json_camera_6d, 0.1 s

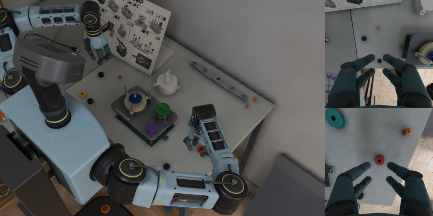R 140 153 1356, 0 59 80, 84 44 -33, 34, tips 19 -25 131, 19 25 131, -19 25 131, -19 -25 131. L -254 -205 1426, 0 59 81, 73 55 -41, 16, tips 19 16 131, 19 -16 131, -19 -16 131, -19 16 131. Base. Camera 1230, 0 -59 -81
{"right": {"position": [0.140, 0.153, 1.356], "rotation": [0.547, -0.675, 0.496, 0.837, 0.438, -0.327], "gripper": 0.034, "thumb": [0.019, -0.025, 0.131], "index": [0.019, 0.025, 0.131], "middle": [-0.019, 0.025, 0.131], "ring": [-0.019, -0.025, 0.131]}, "left": {"position": [-0.254, -0.205, 1.426], "rotation": [0.683, -0.591, 0.430, 0.731, 0.549, -0.407], "gripper": 0.016, "thumb": [0.019, 0.016, 0.131], "index": [0.019, -0.016, 0.131], "middle": [-0.019, -0.016, 0.131], "ring": [-0.019, 0.016, 0.131]}, "base": [0.000, 0.000, 0.000]}

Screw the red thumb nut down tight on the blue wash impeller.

{"right": {"position": [0.142, 0.167, 1.371], "rotation": [0.547, -0.675, 0.495, 0.837, 0.438, -0.327], "gripper": 0.035, "thumb": [0.018, -0.025, 0.131], "index": [0.019, 0.026, 0.131], "middle": [-0.019, 0.026, 0.131], "ring": [-0.019, -0.026, 0.131]}, "left": {"position": [-0.253, -0.205, 1.426], "rotation": [0.683, -0.590, 0.430, 0.730, 0.549, -0.407], "gripper": 0.016, "thumb": [0.019, 0.016, 0.131], "index": [0.019, -0.016, 0.131], "middle": [-0.019, -0.017, 0.131], "ring": [-0.019, 0.017, 0.131]}, "base": [0.000, 0.000, 0.000]}
